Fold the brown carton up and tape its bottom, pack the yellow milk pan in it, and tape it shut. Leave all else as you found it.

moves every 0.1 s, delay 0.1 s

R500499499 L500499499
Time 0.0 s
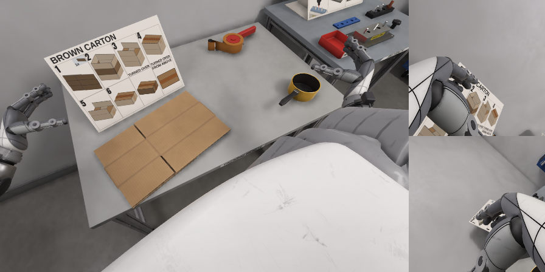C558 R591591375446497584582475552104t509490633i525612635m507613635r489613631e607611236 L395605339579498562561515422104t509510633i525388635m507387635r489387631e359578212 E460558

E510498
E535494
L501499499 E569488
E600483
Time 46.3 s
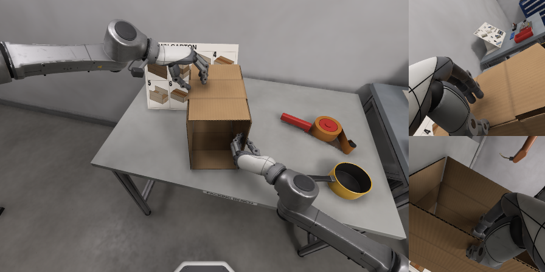C551 R531635350498517598400500498002t517539635i525557636m506557636r489556632e621624244 L492598380536593510411537474035t514475634i525424635m507423635r489423631e386547317 E500552

Rt503527487i497485492m499491495r500495500 Lt499506501
Rt505540477i495477487m499486493r500493497
Rt506542476i494477487m499487493r500491496
Rt506542476i494477488m499487493r501491495 L495502498t499507501i500499500r500499500
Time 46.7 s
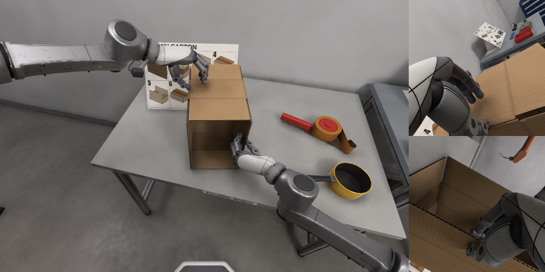C552 R532635350498517598400500498000t517541634i525555635m506555635r488555633e621624244 L492598380536593510411537474035t515474634i525424635m507423635r489423631e386547317 E500552

Rt506541476 L479494495502500500500
Rt505541476 L464489490504500501500t498510501i500497500m500497500r500497500
Rt505541476i494477487r500492496 L464494478510499503500t499505500i500496500m500496500r500496500
Rt505541476i494476487 L473504465515499506500t500498500i500498500m500497500r500498500
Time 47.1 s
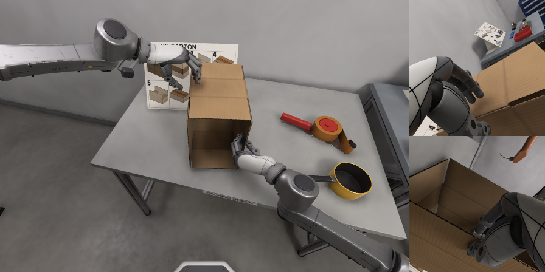C552 R531635350498517598400500498000t517542633i525555635m506555635r490554632e621623243 L484596378535593513410537475042t513481635i525423635m507423635r489422631e379545312 E500552

Rt505541477 L479510459518500507500t500499499i500496500m500496500r500496500
Rt505541477 L480511458518500507500t500499499i500498500m500498500r500498500
Rt505541476 L480513459517500507500t499503499i500495500m500495500r500495500
Rt505541476 L481513459518500508500t500501500i500498500m500499500r500498500
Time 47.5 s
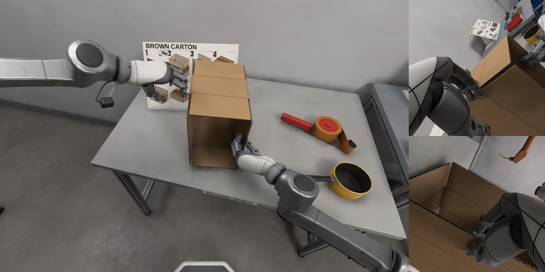C552 R532635350498517598400500498000t517542634i525555635m506555635r489554632e621624244 L474599364526590536407534483047t513481634i525418635m507418635r489418631e367538300 E500552

Rt505541477 L483514460518500508500t499504500i500496500m500496500r500496500
Rt505541477 L485513461517500507500t500502500i500498500m500498500r500498500
Rt505541477 L491515465517499507500t499505500i500495500m500495500r500495500e508485504
Rt505541477 L497518471517499508500t499507500i500493500m500493500r500493500e506507511
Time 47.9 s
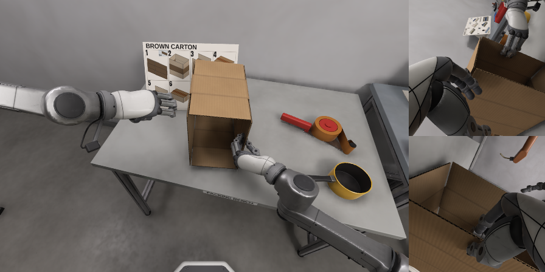C551 R532635350498517598400500498000t517542634i525555635m506555635r489554632e621624244 L466605348517579559404528491054t513484634i525414635m507414635r489414631e366523294 E500552

Rt505541477 L505522477518499508500t499507500i500493500m500493500r500493500e508528520
Rt505541477 L512524482518499508500e512543526
Rt505541477 L519525486518499508500e518556529
Rt505541477 L524526488519500508500e521566526
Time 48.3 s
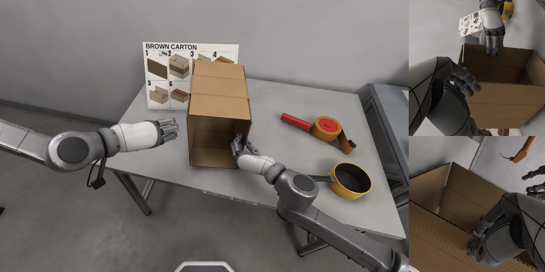C551 R532635350498517598400500498000t517541634i525555635m506555635r489554632e621624244 L466611340510565575402521495067t512491634i525408635m507407635r489407631e369533301 E500552

Rt505541477 L526526488519500507500e521573520
Rt505541477m500488494 L525526489519499507500e527571517
Rt505541477 L525526490519499507500e534562517
Rt505541477 L524525493518499506500t500498500r500501500e537554514
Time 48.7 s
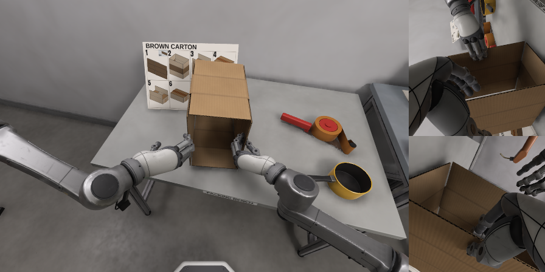C551 R532635350498517598400500498000t517541634i525555635m507555635r489554632e621623244 L477623335502541591400509498069t512492634i525407635m507406635r489406631e378560310 E500552

Rt505541477 L521522499515499505500i500501500m500501500e531541510
Rt505541477m496489494 L516517507511500504500t501497500i500502500m500502500r500502500e523524507
Rt505541477r500491496 L509511517507500503500t501496500i500505500m500505500r500505500e514506507
Rt505541477m498488494 L503508526t501495500i500505500m500505500r500505500e507495506
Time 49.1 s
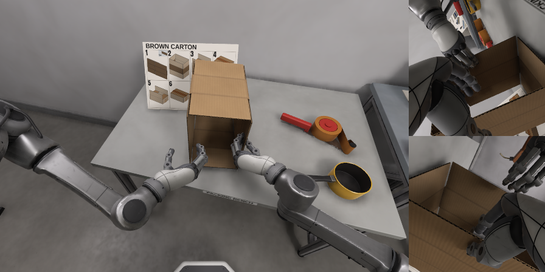C551 R531635350498517598400500498000t517542634i525555635m508555635r489554632e621624244 L485631336498520598400501498066t512490634i525407635m507407635r489407631e391578315 E500552

Rt505541477m501488493 L501505531t501495500i500505500m500505500r500505500e503489506
Rt505541477 L500503530t501496500i500505500m500505500r500505500e501488505
Rt505541477m496489494r500491495 L500501518t500496500i500503500m500501500e500492503
Rt505541476 L499500505t501482498i499510499m500505499e500496501
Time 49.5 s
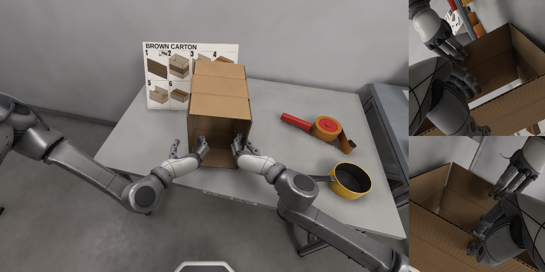C551 R532635350498517598400500498000t517541634i525555635m509554635r489554632e621623244 L486633346498517598400500498056t513485634i525413635m507413635r489412631e393575317 E500552

Rt505541476 Lt500499500i500501500m500502500
Rt505541477m499488494 Lt500492499i500506499m500505499r500504500
Rt505541477 Lt499504501i501500501m500500501r500502500
Rt505541477 Lt500498501i500504501m500503501r500505500
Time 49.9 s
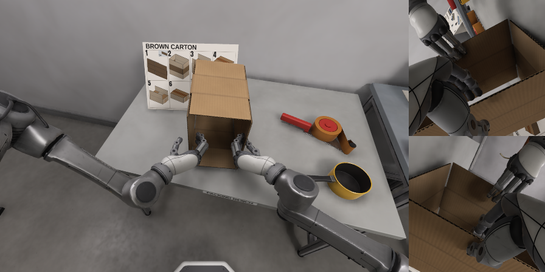C551 R532635350498517598400500498000t517541634i525555635m506555635r489554631e621624244 L486634349498518598400500498043t514477633i525419635m507417635r489416631e393574317 E500552

Rt505541477 Lt500499501i500504501m500504501r500505500
Rt505541477 Lt501497500i500506500m500505500r500505500
Rt505541477 Lt501496500i500507500m500506500r500505500
Rt505541477 Lt501496500i500507500m500506500r500505500
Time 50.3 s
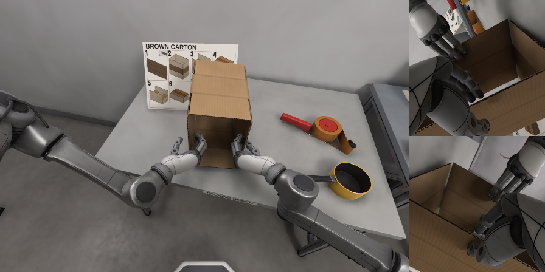C551 R532635350498517598400500498000t517541634i525555635m506554635r489554631e621624244 L486634349498518598400500498037t514475634i525424636m507421636r489422631e393574317 E500552

Rt505541477 Li500507499m500506499r500505500
Rt505541477 Lt501496500i500507499m500506499r500505500
Rt505541477 Lt501496500i500506500m500505500r500505500
Rt505541477 Lt501496500i500504500m500504500r500505500
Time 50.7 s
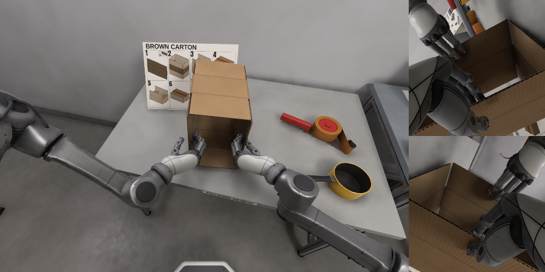C551 R532635350498517598400500498000t517541634i525555635m506554635r489554631e621624244 L486634349498518598400500498023t515470634i525433635m507429635r489428631e393574317 E500552

Rt504541477 Lt501496500i500505500m500504500r500505500
Rt504541477 Lt501496500i500506500m500505500r500505500
Rt504541477 Lt501496500i500501500r500505500
Rt504541477 Lt501496500m500505500r500505500
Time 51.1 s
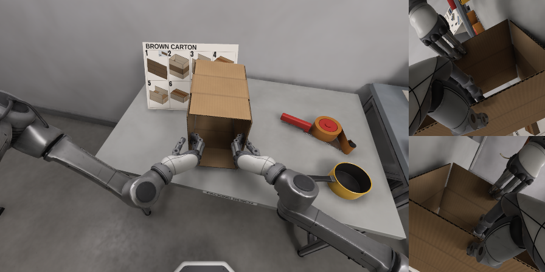C551 R532635350498517598400500498000t517541634i525555635m506554636r489554631e621624244 L486634349498518598400500498013t516465634i525439636m507434635r489435631e393574317 E500552

Rt504541477 Lt501496500m500505500r500505500
Rt504541477 Lt501496500m500505500r500506500
Rt504541477 Lt501496500m500501500r500500499
Rt504541477 Lt501496500m500499500r500499499
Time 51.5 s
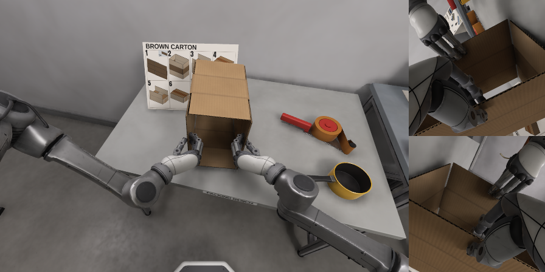C551 R531635350498517598400500498000t517541634i525555635m506554636r489554632e621624244 L486634349498518598400500498006t517461634i525438636m507439636r489439632e393574317 E500552

Rt504541477 Lt500498500i500501500m500501500r500501499
Rt504541477 Lt502483493i498511496m499507497r500502499
Rt504541477 Lt504468483i497519491m499512494r500504498
Rt504541477 Lt506460475i496523488m499515492r500506497
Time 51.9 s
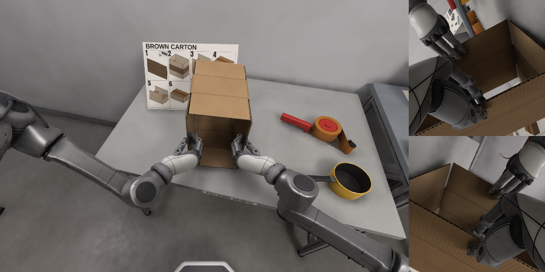C551 R532635350498517598400500498000t517541634i525555635m506554636r489554632e621624244 L486634349498518598400500498000t517457634i525441635m507440636r489440631e393574317 E500552

Rt504541477 Lt505461477i496521489
Rt504541477 Lt505462477r500505498
Rt504541477 Lt505462477
Rt504541477 Lt505462477
Rt504541477 Lt505462477
Rt504541477 Lt505462477
Rt504541477 Lt505462477
Rt504540477 L499499499t504462477
Rt504540477 Lt504462478
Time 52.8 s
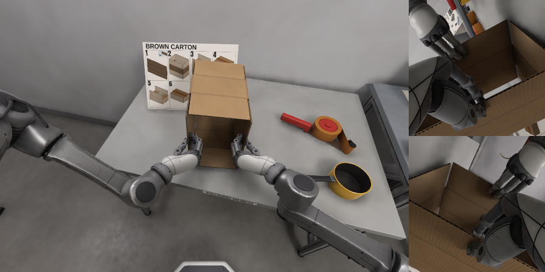C551 R531635350498517598400500498000t517541634i525555635m506555636r489554632e621624244 L486634349498518598400500498000t518455633i525442634m507441635r489440630e393574317 E500552

Rt504540477 Lt504462478
Rt503540477r500490495 Lt504462478
Rt503540477 Lt504462478
Rt503540477 Lt504462478e493508493
Rt503540477 L500500499t504462478e483520482
Rt503540477 Lt504462478e478529473
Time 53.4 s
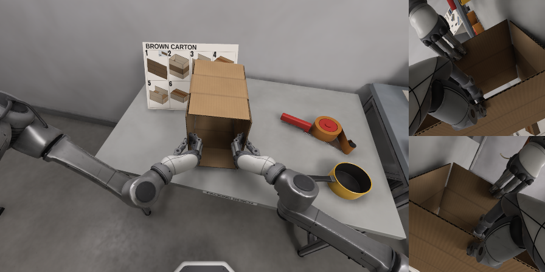C552 R531635350498517598400500498000t517541634i525555635m506555636r488554632e621623244 L486634349498518598400500498000t518455633i525442634m507441635r489440630e392575316 E500552

Rt503540477 Lt504462478e478532469
Rt503541477 Lt504462478e480532468
Rt503540477 Lt504463478e483532467
Rt503540477 Lt504462478r500505498e487532466
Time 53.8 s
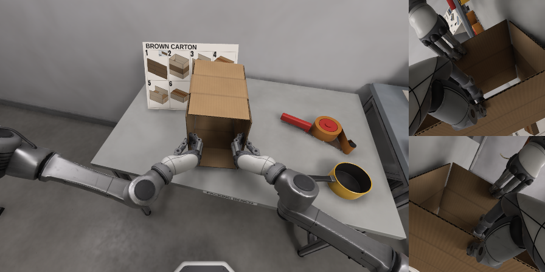C551 R532635350498517598400501498000t517541634i525554635m506555636r488554632e621623244 L486634349498518598400500498000t518455633i525442634m507441635r489440630e384587304 E500552

Rt503540477 Lt504463478e489531465
R502491499497496501500t503540477 L497492499498505499500t504463478e485509476
R506479499493489501500t503540477 L494481499495511499500t504463478
R510471501491485501500t503540477 L492474500492515498500t504463478
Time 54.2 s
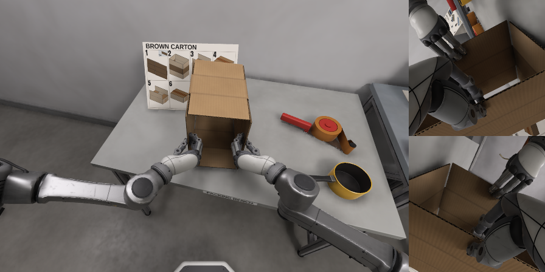C551 R531635350497518598400500497000t517541634i525554635m506555636r488554632e623621246 L486634349499519598400500499000t518455633i525442634m507441635r489441630e378597292 E500552

R511470502491484502500t503540477r501489494 L491471501491516498500t503463478
R510469501491484503500t503540478 L491470501490516498500t503463479i496522489r500506498
R509468501490484503500t502540478 L491469501490516497500t503464479
R509468501490485503500t502539478 L491469501490516496500t503464479m499515492
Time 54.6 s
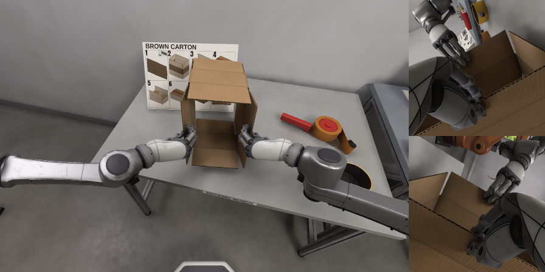C552 R534623350474531591403496474000t517542633i525555635m506555636r489555632e640597260 L483623349522531592402503522000t518454633i525441635m507441635r489440631e367581291 E500552

R509467503489486504500t502539478 L490470501489515497500t503464479i497523488r500507497
R508463503488487505500t502539478 L490469501488513498500t503465479
R507459503486489505500t502539478m500487492 L492467500487512497500t502465480i497524488e497503492
R508458504486491506500t502538478 L493466499485511497500t502465480e498497499
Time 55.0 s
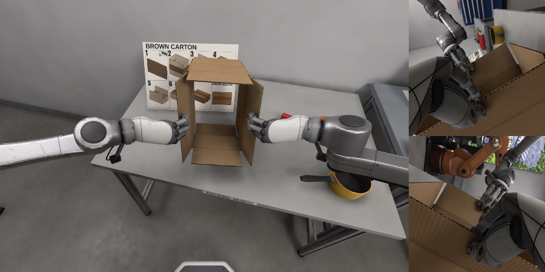C552 R537610351455543578411486456000t517542633i525555636m506555636r489555632e646575270 L481611350542544579409512540000t518454632i524441635m507441635r488441631e362578283 E500552

R507459505486492507500t502538479i494475486m498488493 L494467499485510497500t502465480e500492505
R505460506485495507500t502538479m496489494r500487493 L496470497484508498500t502466480i496525487
R502461508483499506500t502538479m497488493 L498475494483505501500t502466480
R500462510483502505500t502538479m499486492 L500477492483504503500t502466481
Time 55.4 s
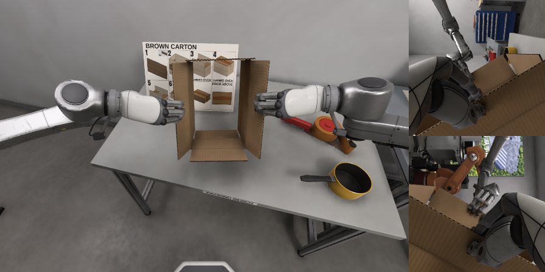C552 R538594352443555561418469452000t517543633i525556636m506556636r489556632e647559276 L479599348554558561417526549000t518453632i524440635m507441635r488441631e361573285 E500552

R499463512483503505500t502538479 L502478491483504503500t502466481
R498467513483504504500t502538479m498487492 L503480492482504503500t501466481
R497471514483504504500t502538479m496489494 L503481492482504503500t501466481
R496477516483504504500t502538479i494476487m497488493r500486492 L503483493482504503500t501466481
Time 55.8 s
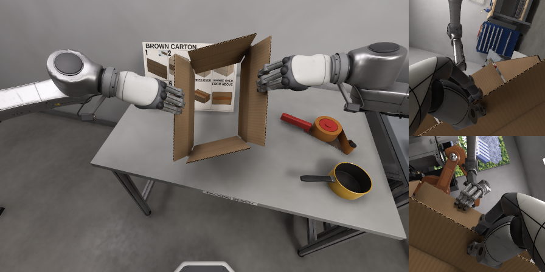C552 R537582356441564549419455463000t517542633i525555635m510555636r489556632e645548281 L480591345554572544418533546000t518453632i525440635m507442635r488442630e362561292 E500552

R496483517482505504500t502538480m499487493 L504486494482504503500t501466481
R496488519482505503500t502538480 L505488496481504503500t501466481
R496491519483505503500t502538479m496488493r502485492 L505489496481504502500t501466481
R496496519483505502500t502538479 L504491498482504501500t501466481
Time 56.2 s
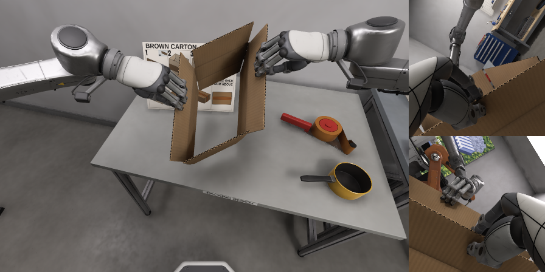C552 R535574363441574532419443483000t517542633i525555635m510555636r487557633e641542289 L482585342552584518418542540000t518454632i525440635m507442635r488443630e366555298 E500552

R497502518482505502500t502538479 L503493500482504501500t501466481
R497508518482504501500t502538479m500485491 L503496504481503501500t501466481
R498513518482503501500t502538479 L502499506481503500500t501466481
R499516519482503501500t502538479 L502502508481502500500t501466481
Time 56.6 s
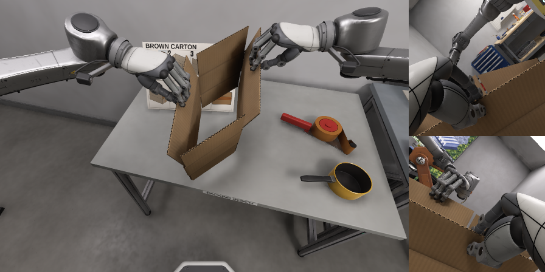C552 R533576369441580514420440502000t517542633i525555635m505556636r490557633e635541297 L484582342551586493420551531000t518454632i525440635m507442635r488443630e372554305 E500552

R499518518482504501500t502538479 L501503509482502500500t500467481i495526486
R500513512488503500500t502538479r499485491 L501502505487502500500t500467481
R501504505495503500500t502538479 Lt500467481
R501498500t501537480 Lt500467481
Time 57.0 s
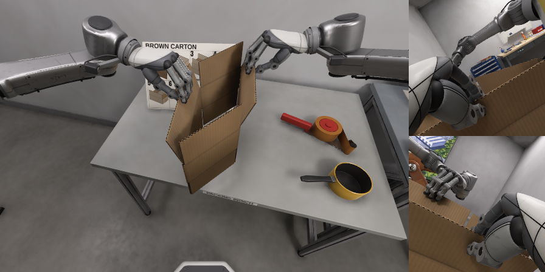C552 R532583375441581496420443518000t517542633i525555635m506556636r491557632e629542304 L485583345551581471420557520000t518454632i525440635m507442635r489443630e378558309 E500552

R501497499t502537480r498485492 Lt500466481r500503499
Rt502537480 L499499497t500466481
R501496502t502537480 L499497498t500467481
R501490502500501500500t502537480r498485491e498492502 L499491498t500467481e503492502
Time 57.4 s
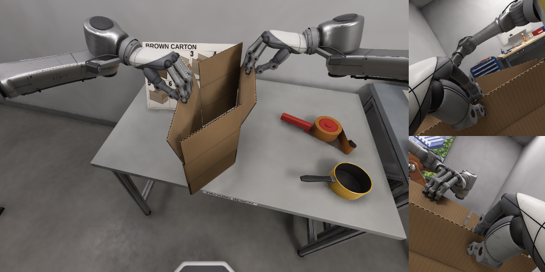C552 R532583375441581496420443519000t517542633i525555635m506556636r491558632e629542305 L485583346551581471420557520000t518454632i525440635m507442635r488443630e378558310 E500552

R501481501t502537480e498483502 L499482497t500467481e502484501
R501474499t502537480e499477501 L499475496t500467482r501504499e503477502
R502470499t502537480e499476501 L499471496t500467482e503476502
R502469500t502537480e499475501 L499471497t499467482e503475503
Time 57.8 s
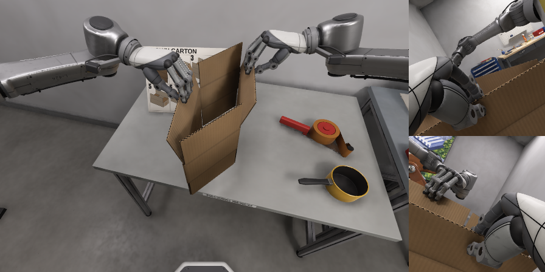C552 R532583375441581495420443519000t517542633i525555635m506556636r489558632e629541304 L485583345551581470420557520000t518454632i525440635m507442635r488443630e378556309 E500552

R502473501t501537480e499477501 L499474497499501500500t499467482i495527486e503477502
R501475501t501537480e499478501 L499476497t499467482e503478502
R501476501t501537480e499479501 L499476497t499467482e502479501
R501475501t501537480e499479501 L499476497t499467482i496527485e502479501
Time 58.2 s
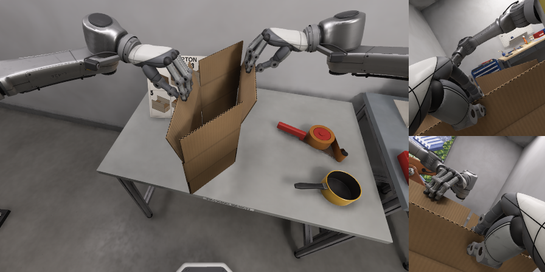C552 R532582375441581496420443519000t517542633i525555635m506556636r489558632e629541304 L485582345551581470420557520000t518454632i524440635m507442635r489443630e378557310 E500552

R501478500t501537480e499481502 L499480497t499467482e502480502
R502485500t501537480e499485502 L499486497t499467482e503485502
R502493500t501537481 Lt499467482e502493501
Rt501537481 Lt499467482
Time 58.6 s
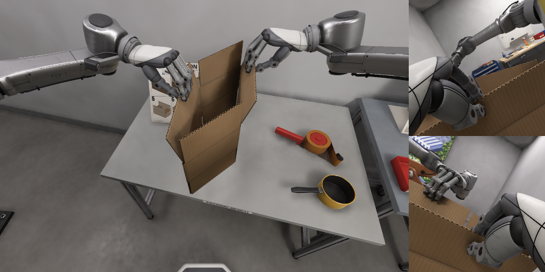C552 R532582375441581495420443519000t517542633i525555635m506556636r489558632e629541305 L485582346551581470420557520000t518454632i524440635m507442635r489443630e378557310 E500552

Rt501537481 Lt499467482
Rt501537481 Lt499468482
Rt501537481 Lt498468482
Rt501537480 Lt498468482 B501499498
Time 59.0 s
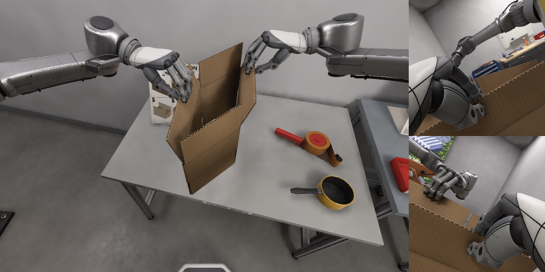C552 R532583375441581495420443519000t517542633i525555635m506556636r489558632e629542304 L485583345551581470420557520000t518454632i524440635m507442635r489443630e378557310 E500552

Rt501537480 Lt498468482 B505491488
Rt501537481 Lt498468482 B513479471
Rt501537481 Lt498468482r500504498 B521466454
Rt501537481 Lt498468482 B525458443
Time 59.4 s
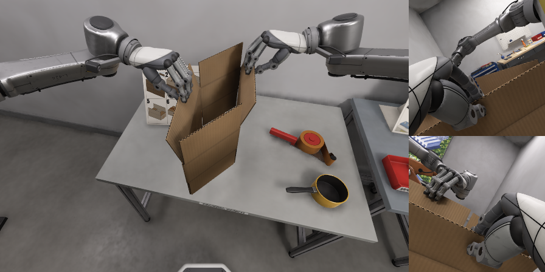C551 R533582376442581496419444519000t517542633i525555635m506556636r489558632e632542306 L485583346551580470421558520000t518454632i524440635m507442635r489443630e382557312 E500552

Rt501537480 Lt498468483 B526455440
Rt500537480 Lt498468483 B524460446
Rt500537480m500484490 Lt498468483 B518470459
Rt500537481 Lt498468483 B509485478
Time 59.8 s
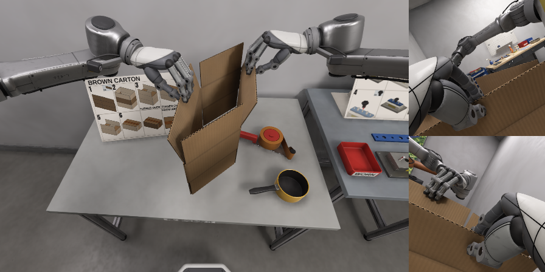C552 R532584375441580495420443519000t517542633i525555635m506556636r489558632e626542302 L484583345550581469420557520000t518454632i524440635m507442635r489444630e376557308 E500552

Rt500537481m500484490 Lt498468483
Rt500537481 Lt498468483
Rt500537481 L495500498t498468483
Rt500537481 Lt498468483
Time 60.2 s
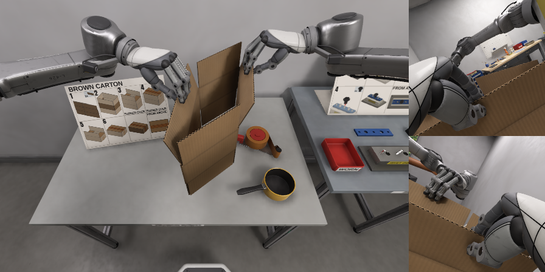C552 R531582375442581496420443519000t517542633i525555635m506556636r489558632e629541305 L483583345551581470421557520000t518454632i524440635m507442635r489444630e377557310 E500552

R510502505t500537481 Lt498468483
Rt500537481 Lt498468483
Rt500537481 Lt498468483
Rt500537481 Lt498468483
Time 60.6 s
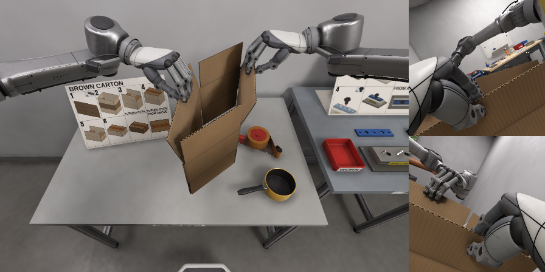C552 R532583375441581495420443519000t517542633i525555635m506556636r489558632e628542304 L485583345550581470420557520000t518454632i524440635m507443635r489444630e378557310 E500552

Rt500537481 Lt498468483
Rt500537481 Lt498468483
R498503499500500500500t500536481 L497503502500500500500t498468483
R492514495t500536481 L487514509t498468483
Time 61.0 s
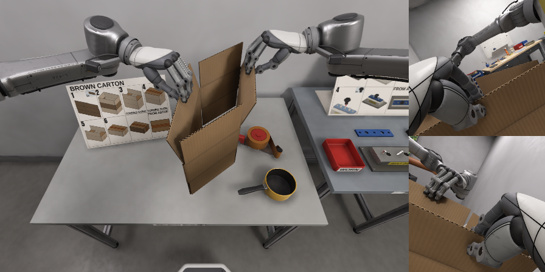C552 R532583375441581496420443519000t517542633i525555635m506556636r489558632e629542305 L485583345551581470420557520000t518454632i524440635m507443635r489444630e379557310 E500552

R486524492t500536481 L475524515t498468483
R481527491t500537481i494476487 L468529517t498468483
R480527491t500537481 L467529517500499500500t498468483
R480527490t500537481r500487492 L469529517t498468483
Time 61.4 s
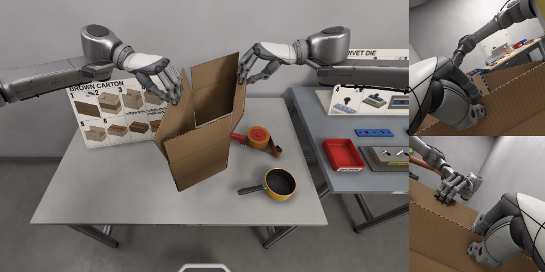C552 R527592373442581495420444518000t517542633i525555635m506555636r489556631e627547306 L476591351551581470420557520000t518454632i524440635m507442635r489443631e377561308 E500552

R481528490t500537481 L470529518t498468483
R483528491t499537481 L470528518t498468483
R483528491501500501500t499536481r501488493 L470528518500499500500t498468483r500507497
R483528491t499536481r501489493 L470529518t498468483
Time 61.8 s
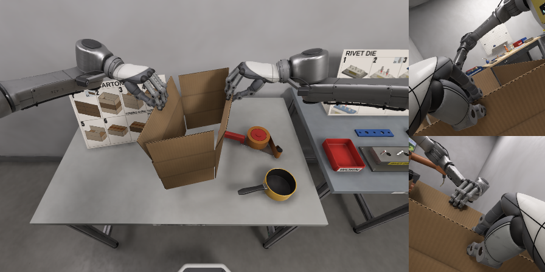C552 R519604369442581495419444518000t517542633i524555635m506555636r488556630e625555308 L463604359551581470420557519000t518454632i524441635m507442635r489442631e379566308 E500552

R485530490500500501500t499536481 L473530517500498501500t498468483m499515491
R492535489500497501500t499536481 L484536514500495501500t498468483
R499541489501495500500t499536481i495475486r501490494 L494540510500494501500t498468483
R503542492501496500500t499536481 L499541505500495501500t498467483m495514492
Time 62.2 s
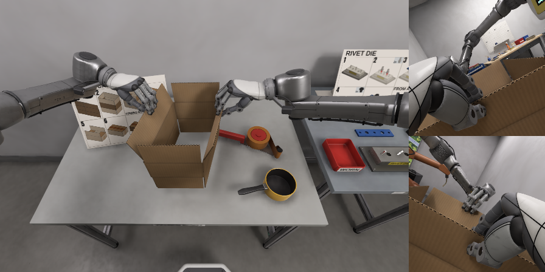C552 R512615366441581494420443517000t517542633i524556636m506555635r488555630e621566310 L453616366552580471420558517000t518454633i525441635m510442635r489441631e383573309 E500552

R503538495500498500500t499536481 L500537502t498467483i495525486
R503529497t498536481i495474486r500491495 L500529500501498501500t498467482m497515491r500509496
R503520498t498524490i497483492m500490495r500494497 L499519499t498467482
R502509499t499506498i499496498m500498499r500499499 L499508499t498467483m501516491
